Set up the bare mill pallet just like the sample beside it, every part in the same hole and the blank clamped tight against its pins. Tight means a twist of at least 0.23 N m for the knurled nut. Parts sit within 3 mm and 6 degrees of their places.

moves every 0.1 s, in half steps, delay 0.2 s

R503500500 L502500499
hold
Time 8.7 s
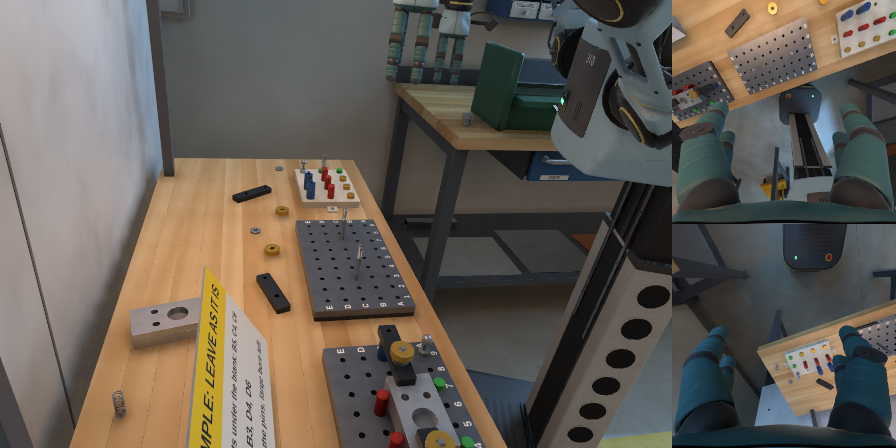C530 R570557533500600500482500402112t519434631i519566631m481566631r481434631e634487572 L533538442500600500518500598112t519566631i519434631m481434631r481566631e573498378

hold
R502498499
L503498500
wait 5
B503502505
B509507518
B517515535
B525522550
B531527562
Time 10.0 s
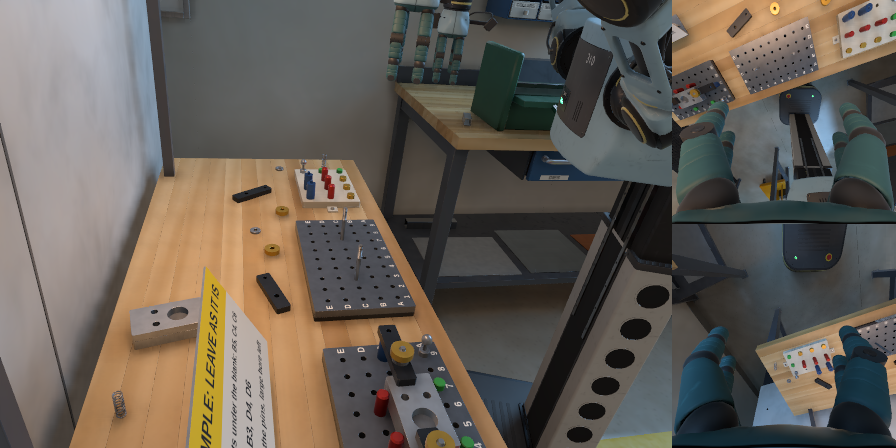C530 R568557531500600499484499401112t519434631i519566631m481566631r481434631e630487571 L533537440500600500516500599112t519566631i519434631m481434631r481566631e573498376

B533530569
L502500496 B534531570
B532530566
B527525557
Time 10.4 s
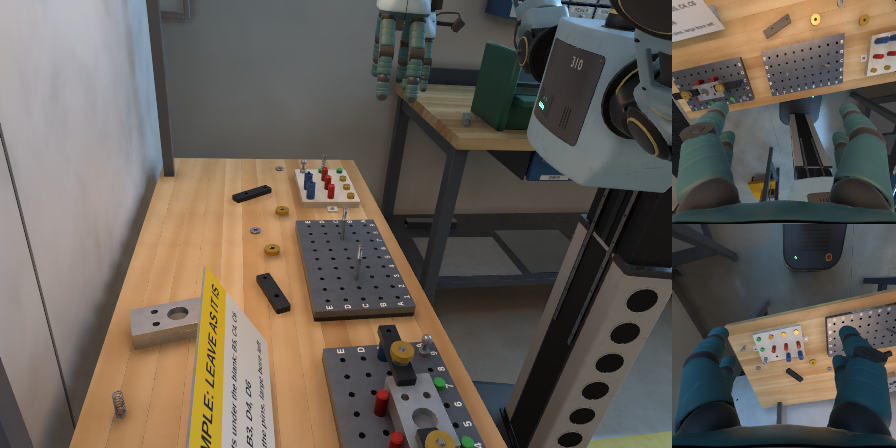C530 R540557503501600500503500400112t519434631i519566631m481566631r481434631e591487553 L523538407500600500496500600112t519566631i519434631m481434631r481566631e577498350

B520519543
B513511526
hold
hold
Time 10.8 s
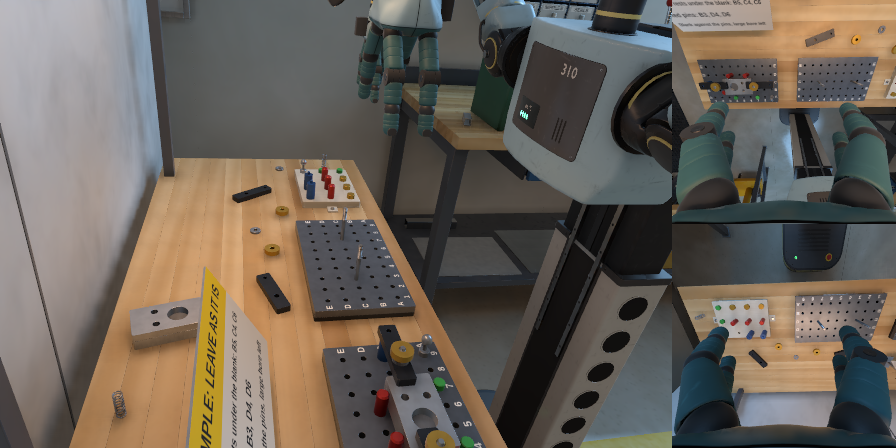C530 R525557478500600500518500402112t519434631i519566631m481566631r481434631e570487539 L522538380500600501482499598112t519566631i519434631m481434631r481566631e583498335

hold
R503500503
hold
hold
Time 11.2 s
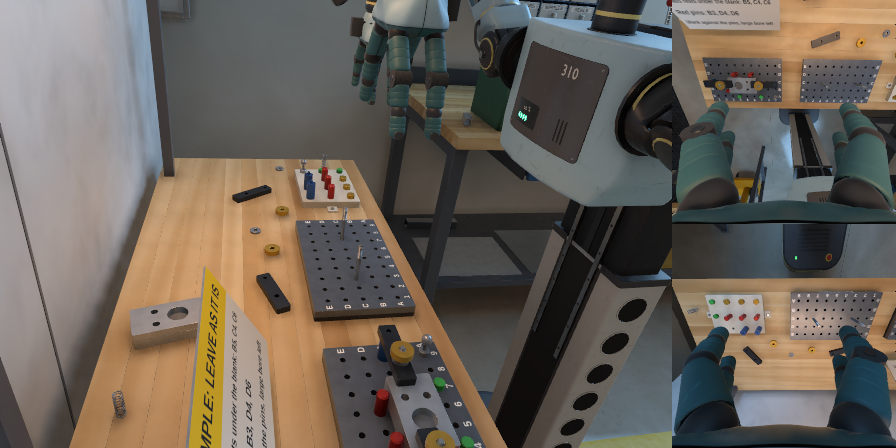C530 R524557479500600500519500402112t519434631i519566631m481566631r481434631e569487539 L523537381500600500481500598112t519566631i519434631m481434631r481566631e582498335

hold
hold
hold
L508506493
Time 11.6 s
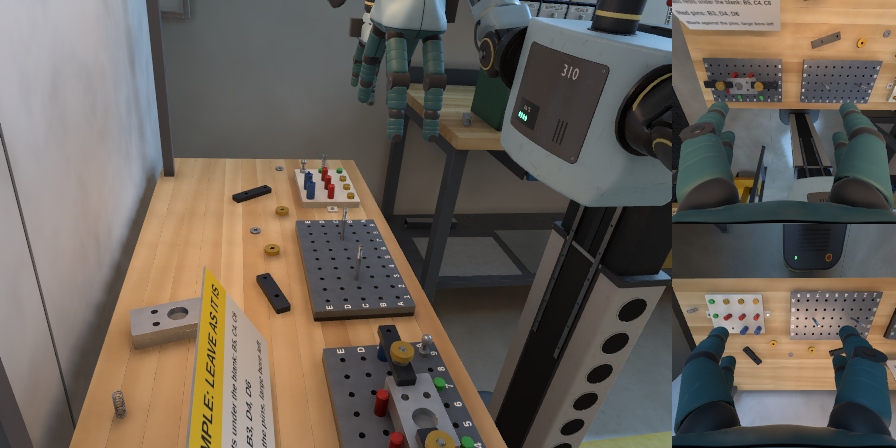C530 R524557478500600500519500402112t519434631i519566631m481566631r481434631e569487539 L522538380500600500481500598112t519566631i519434631m481434631r481566631e582498335

L510518478
L521538453
L534554432
L545572408
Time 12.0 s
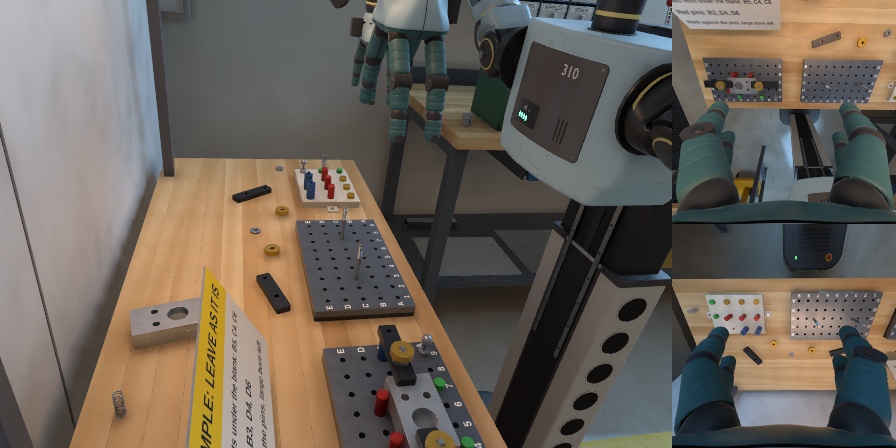C530 R524557479500600500519500402112t519434631i519566631m481566631r481434631e569487539 L523539379500600500481500598112t519566631i519434631m481434631r481566631e584499333

L554584393
L555592389
L550594396e577574445
L542590417
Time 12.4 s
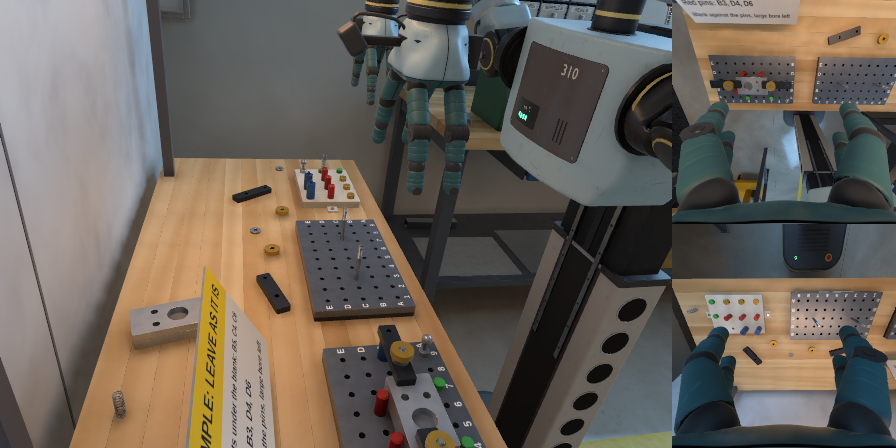C530 R524557478500600500519500402112t519434631i519566631m481566631r481434631e569487539 L528549367500600500481500598112t519566631i519434631m481434631r481566631e591506324

L532580439
L520562465
L511544482
L506524495
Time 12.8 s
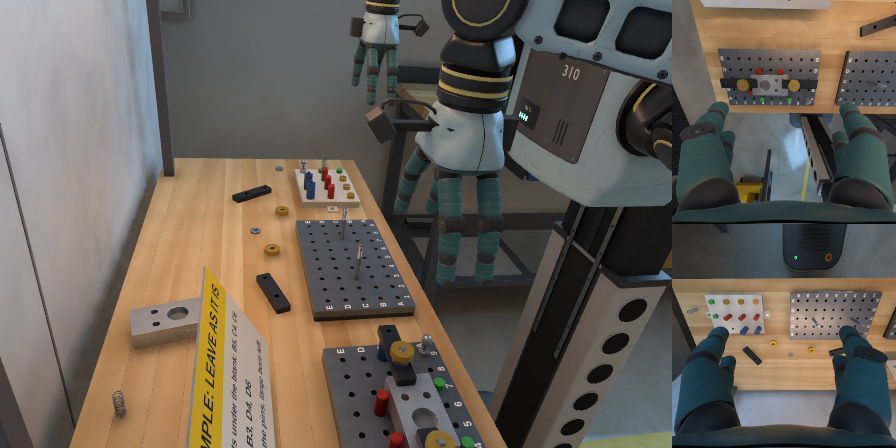C530 R524557478500600500519500402112t519434631i519566631m481566631r481434631e569487539 L535564351500600501481499598112t519566631i519434631m481434631r481566631e603519316

hold
hold
hold
hold
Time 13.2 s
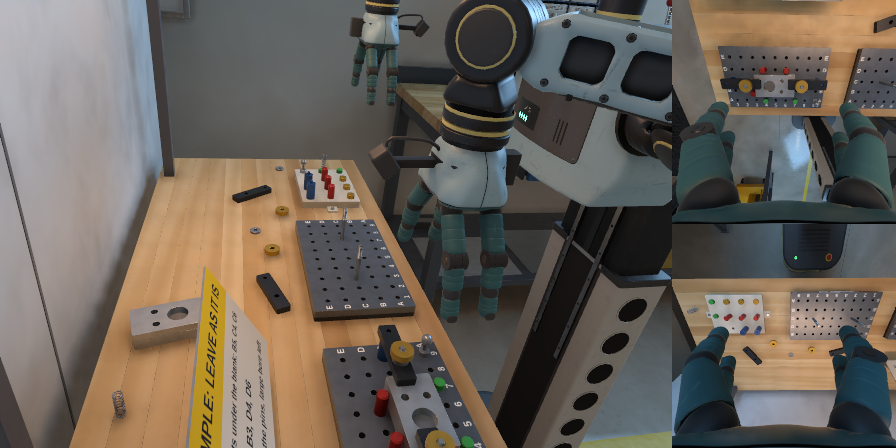C530 R524557478500600500519500402112t519434631i519566631m481566631r481434631e569487539 L536569350500600500481500598112t519566631i519434631m481434631r481566631e604521315

hold
hold
L503498503
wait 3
L503498500
R498498507
R490492522498496504500
R475486545497490508500e522512526
R463480574495484512500e535522541
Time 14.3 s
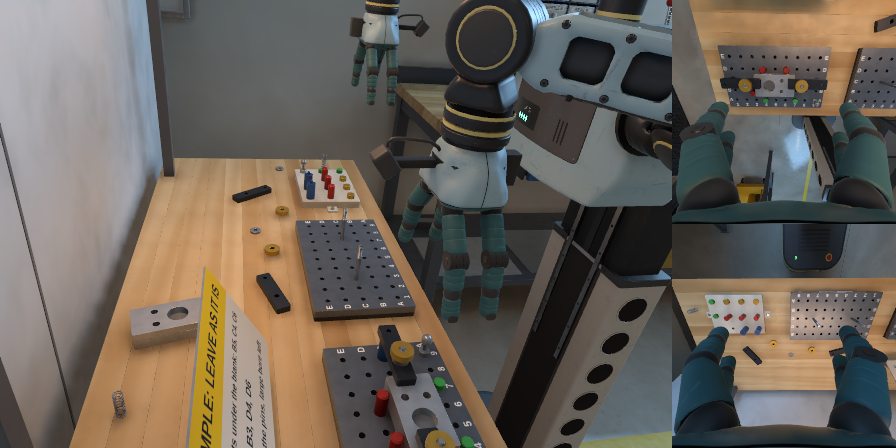C530 R524557479500600500519500402112t519434631i519566631m481566631r481434631e569488539 L536569350500600500481500598112t519566631i519434631m481434631r481566631e604521315

R454478600495476515500e548534553
R452480625493468516500e554552567
R454492643492460518500e558570574
R459508649492448518500e555590577
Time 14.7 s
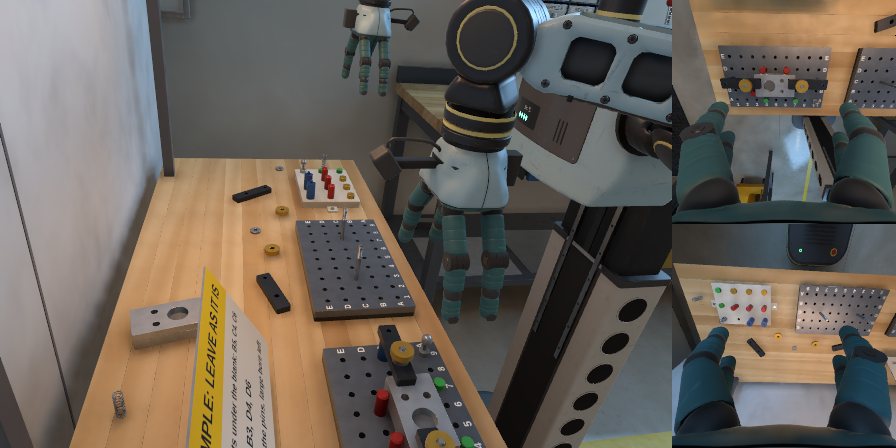C530 R518554489494600496528498404112t519434631i519566631m481566631r481434631e576493547 L536569350500600500481500598112t519566631i519434631m481434631r481566631e604521315

R465534643493436516500e543610574
R471560625495422515500e523624564
R474584596498408513500e500632552
R473602560501394510500e474636538
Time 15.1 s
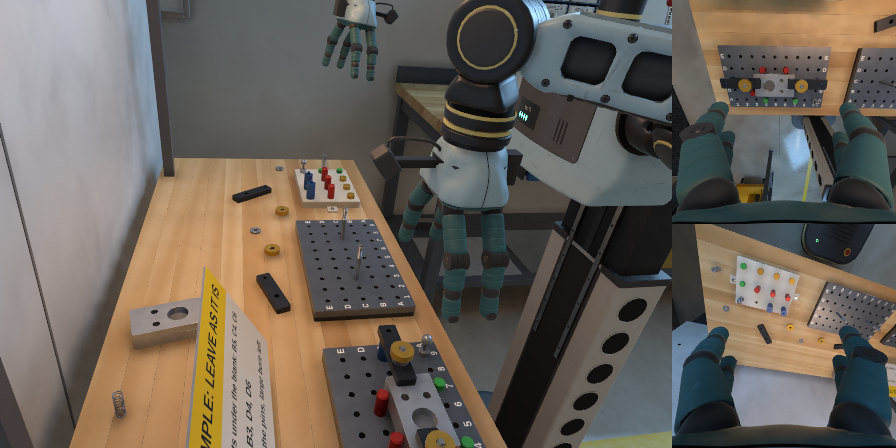C530 R512554509488599488549496413112t519434631i519566631m481566631r481434631e583504557 L536569350500600500481500598112t519566631i519434631m481434631r481566631e604521315

R471612522505382509500e450628522
R467614489509372511500e426618506
R465604462515368511500e414602489
R463590448519368510500e407580477 Le497498503
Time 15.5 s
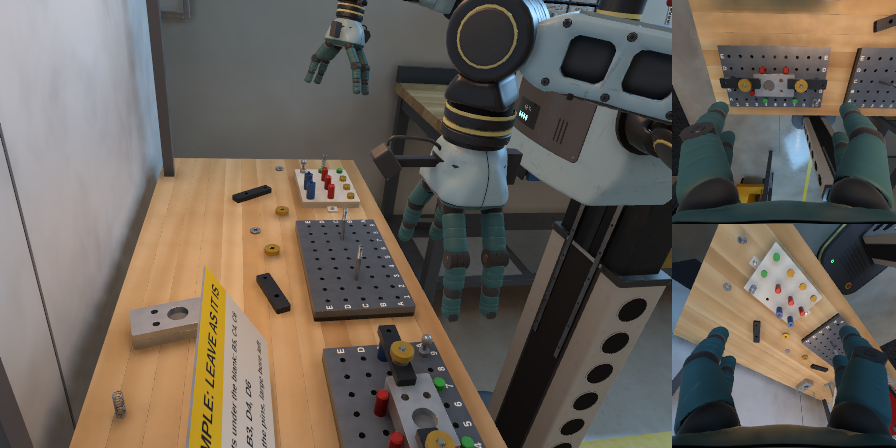C530 R506571522491597479590499457112t519434631i519566631m481566631r481434631e579529564 L536568350500600500481500598112t519566631i519434631m481434631r481566631e604521315

R463570442522372510500e406556470
R465552443526382509500e409532465
R467536452526396509500e419512464
R473524462525414508500e434504467
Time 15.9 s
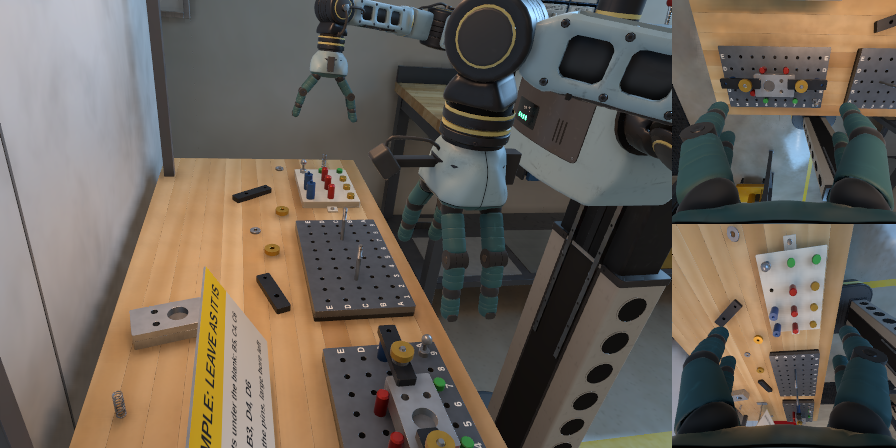C530 R501584516499599483598504517112t519434631i519566631m481566631r481434631e569538562 L536568350500600500481500598112t519566631i519434631m481434631r481566631e604521315

R478512474521436506500e452496475
R487506485515458503500
R493502492
R499500496504490502500
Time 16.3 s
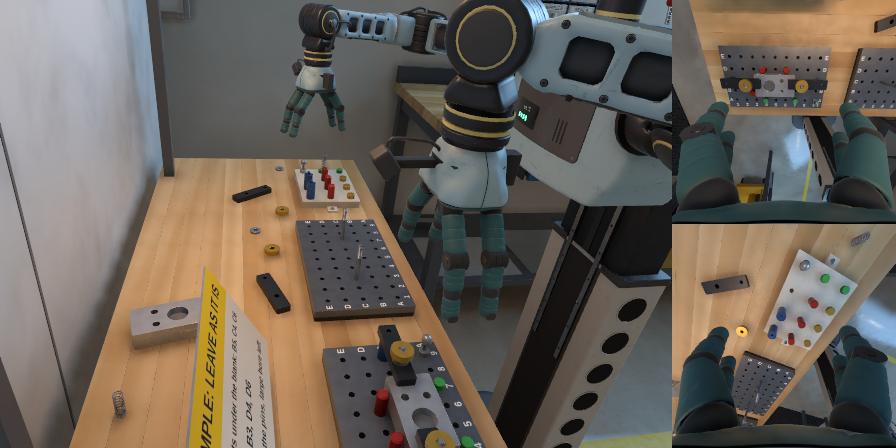C530 R496589509501600497576501565112t519434631i519566631m481566631r481434631e556540556 L536569350500600500481500598112t519566631i519434631m481434631r481566631e604521315

hold
hold
hold
hold
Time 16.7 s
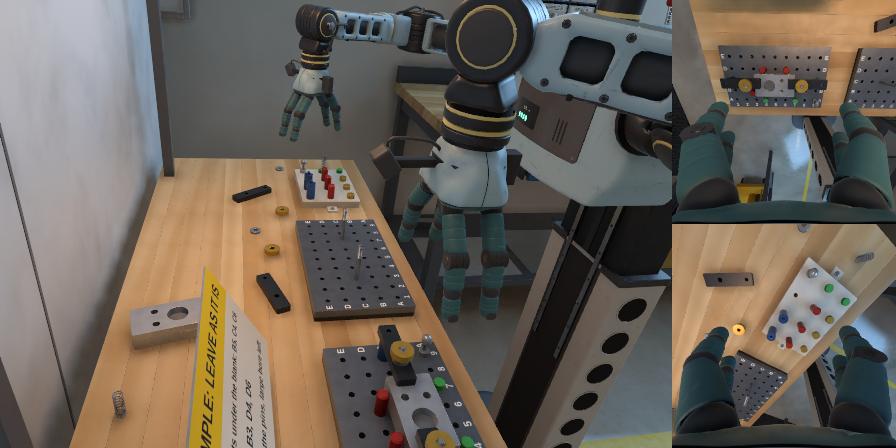C530 R495589508500600500571500571112t519434631i519566631m481566631r481434631e555540555 L536568350500600500481500598112t519566631i519434631m481434631r481566631e604521315

hold
R503498500
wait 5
R503508503501500502500t500512500i500488500m500488500r500512500
R500518506503500503500t500505500i500499500m500499500r500501500
R497540508505500506500t500497500i500502500m500502500r500498500
R492560512508500509500
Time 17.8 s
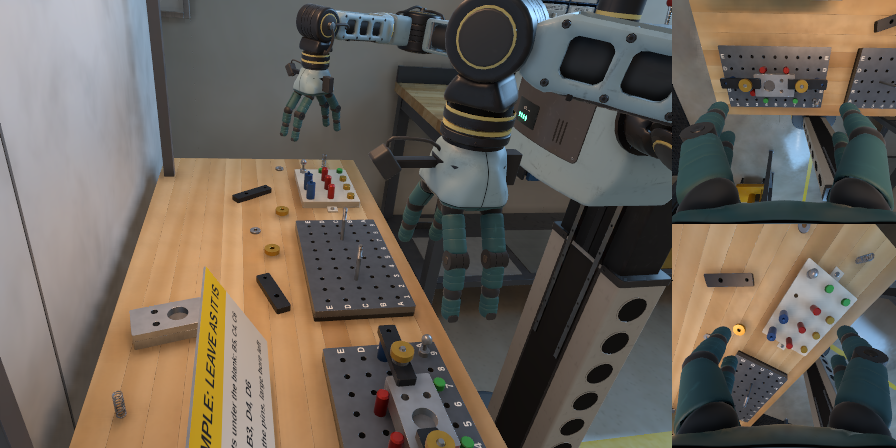C530 R495589509500600500571500570104t519440632i519561632m481561632r481439632e556540556 L536569350500600500481500598112t519566631i519434631m481434631r481566631e604521315

R489580515510500512500
R489592515512500514500
R490594513512500514500
R493588511509500511500t500506500i500494500m500494500r500506500
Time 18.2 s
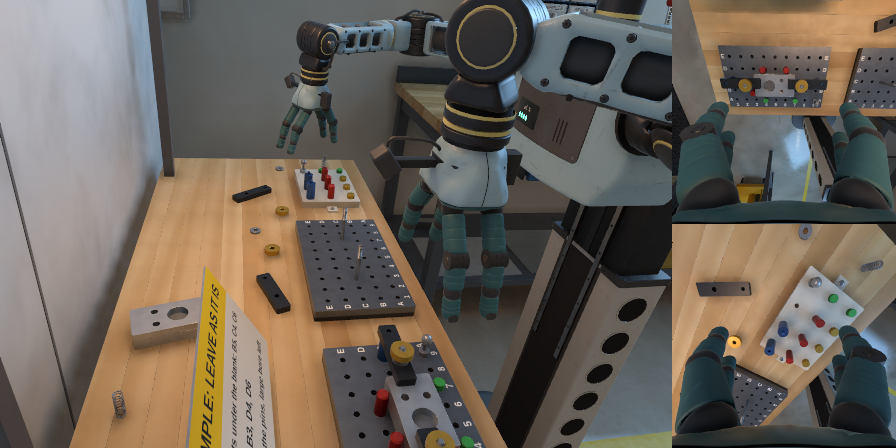C530 R493601511495600505571500570112t519434631i519566631m481566631r481434631e556542556 L536568350500600500481500598112t519566631i519434631m481434631r481566631e604521315

R495570507507500508500t500512500i500488500m500488500r500512500
R500550503
R501528502t500510499i500490499m500490499r500510499
Rt500510499i500490499m500490499r500510499
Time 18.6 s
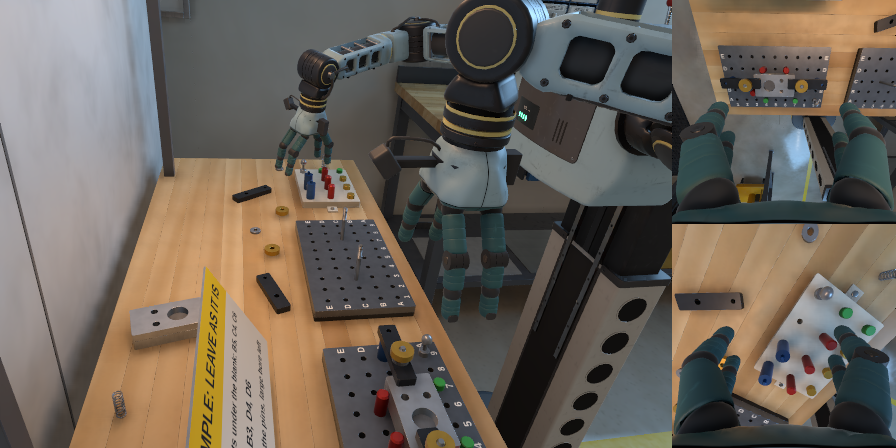C530 R492613512491599510571500570096t519444632i519556632m481556632r481444632e555545555 L536569350500600500481500598112t519566631i519434631m481434631r481566631e604521315

Rt500511498i500490499m500490499r500510499
Rt500512490i500489492m500489492r500511492
Rt500515484i500487486m500487486r500513486
Rt500515484i500484483m500484483r500516483
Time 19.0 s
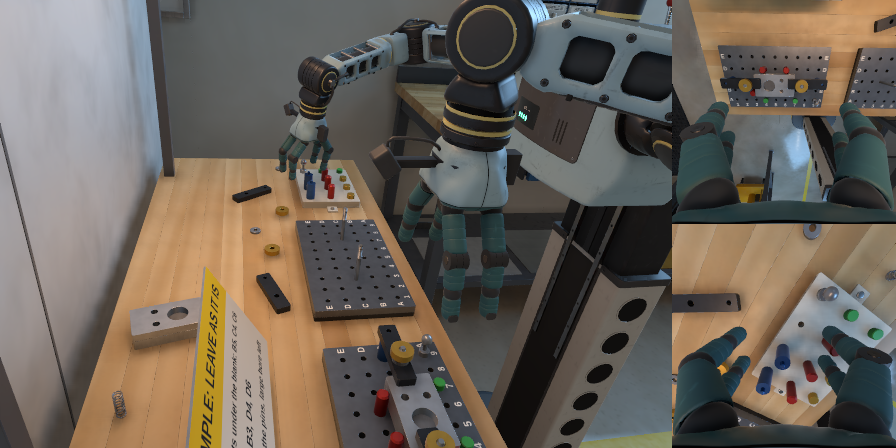C530 R492615512490599510571500570075t519455630i519546631m481546631r481454631e555545555 L536569350500600500481500598112t519566631i519434631m481434631r481566631e604521315

Rt500511488i500487486m500487486r500513486
Rt500509493i500490490m500490490r500510490
Rt500507496i500491494m500491494r500509494
Rt500502499i500495498m500495498r500505498
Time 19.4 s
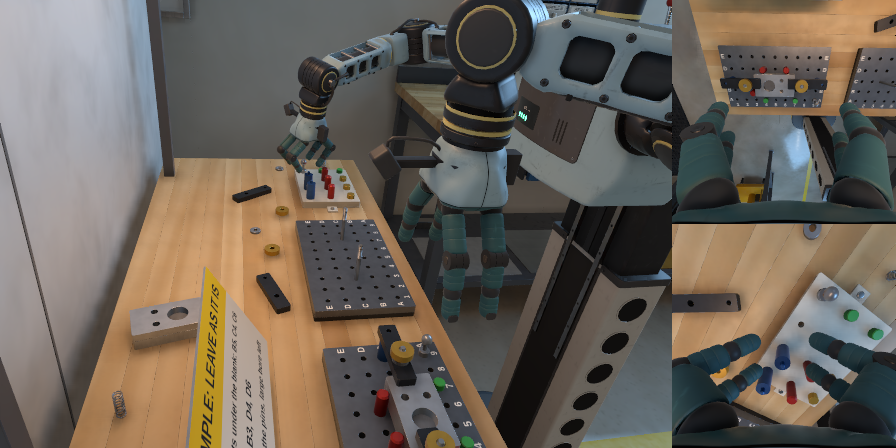C530 R492615512490599510571500570038t519474611i519528613m481528613r481472613e556545555 L536569350500600500481500598112t519566631i519434631m481434631r481566631e604521315

Rt500499499i500500499m500500499r500500499
Rt500501500i500498499m500498499r500502499
hold
Rt500502500
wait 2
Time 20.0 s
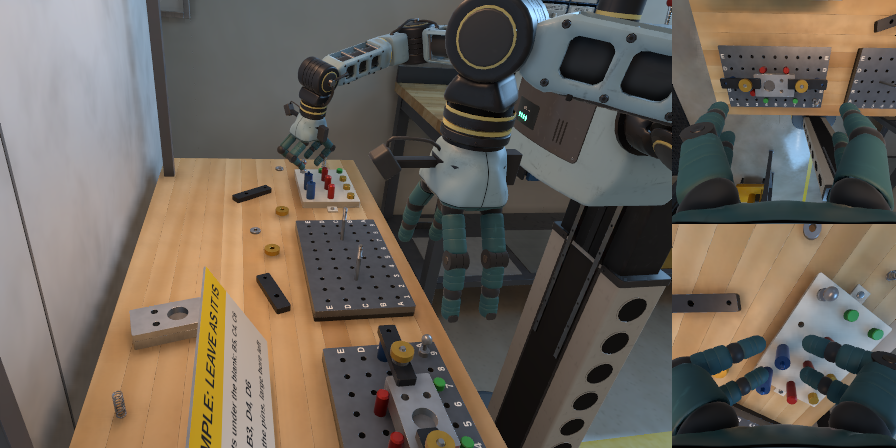C530 R492615512490599510571500570029t519478610i519523610m481523610r481477610e556545555 L536569350500600500481500598112t519566631i519434631m481434631r481566631e604521315

R502504499
R500510497
R502520496
R502528496
R502534499
R502536499
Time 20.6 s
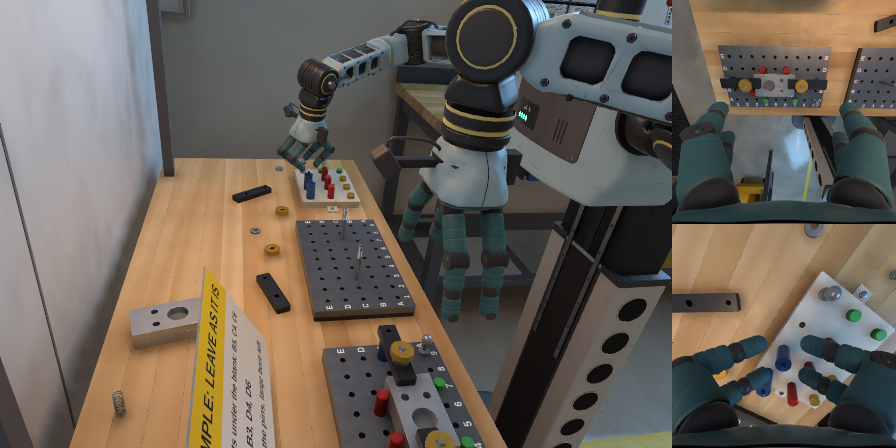C530 R492616512490599510571500570028t519478610i519522609m481522610r481478609e555546555 L536568350500600500481500598112t519566631i519434631m481434631r481566631e604521315

R503530500
R503522500
R503512500
hold
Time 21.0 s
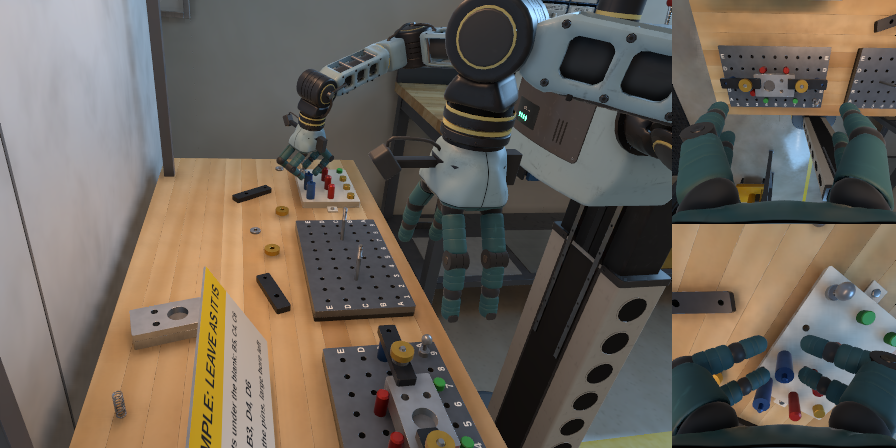C530 R492621512490599510571500570028t519478610i519522609m481522610r481478609e554547554 L536569350500600500481500598112t519566631i519434631m481434631r481566631e604521315

hold
Rt500506500i500495500m500495500r500505500
hold
Rt500506500i500495500m500495500r500505500
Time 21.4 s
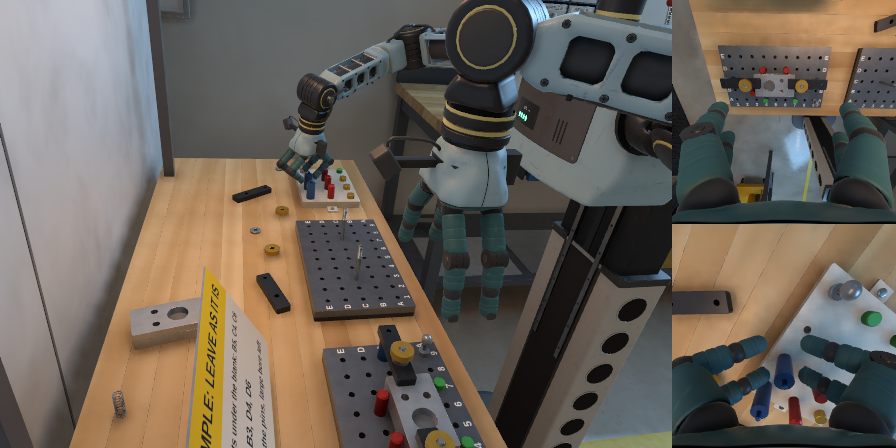C530 R492623512490599510571500570028t519478610i519522609m481522609r481478609e554548554 L536569350500600500481500598112t519566631i519434631m481434631r481566631e604521315

Rt500506500i500495500m500495500r500505500
Rt500506500i500495500m500495500r500505500
Rt500506500i500495500m500500499r500500499
Rt500506499i500495499m500500499r500500499
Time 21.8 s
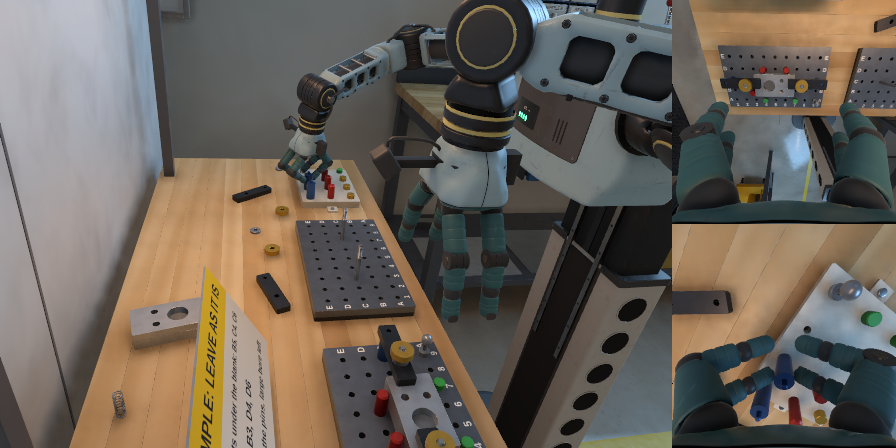C530 R492623512490599510571500570014t519486610i519516609m481517610r481483610e554548554 L536569350500600500481500598112t519566631i519434631m481434631r481566631e604521315

Rt500506500i500495500
Rt500505500i500495500
Rt500503500i500495500
Ri500495500
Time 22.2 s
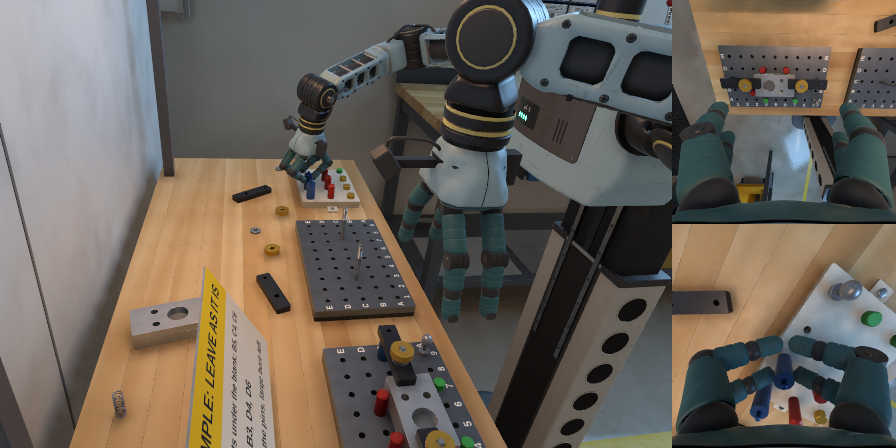C530 R492623512490599510571500570002t519493609i519511609m481517610r481483609e554548554 L536569350500600500481500598112t519566631i519434631m481434631r481566631e604521315

Rt500501499i500499499m500498499r500502499
Rt500502498i500498498m500497498r500503498
R501496502m500496498r500504498
R503490500i500498498
R503478500t500502499
R502468499
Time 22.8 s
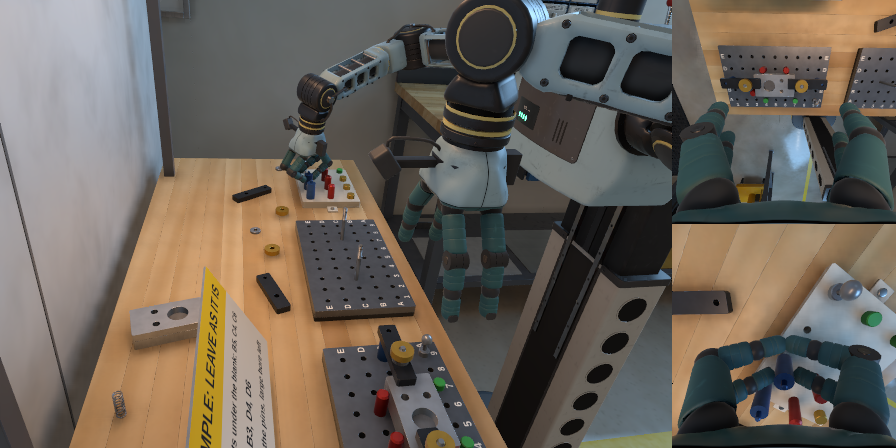C530 R492623512490599510571500570000t519495609i519508609m481516609r481484609e554548554 L536569350500600500481500598112t519566631i519434631m481434631r481566631e604521315

R502460499
R500460500
R501470502
Rt500501499
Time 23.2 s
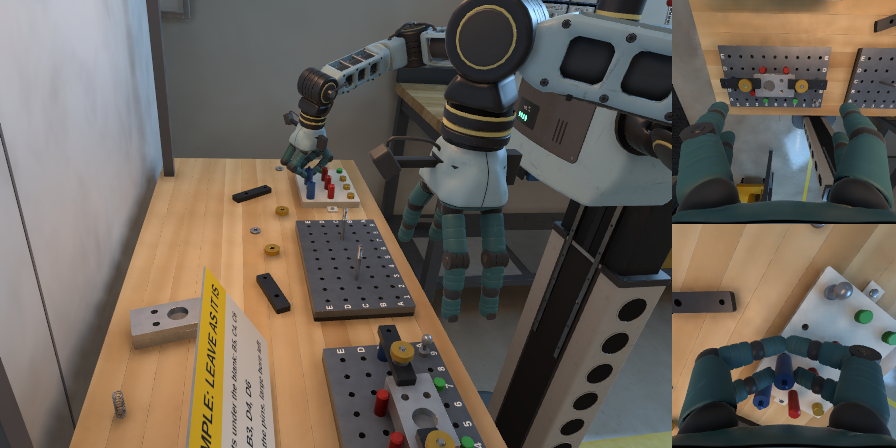C530 R492618512490599510571500570000t519495609i519508609m481516609r481484609e555546554 L536569350500600500481500598112t519566631i519434631m481434631r481566631e604521315

hold
hold
hold
R503486495i500499499
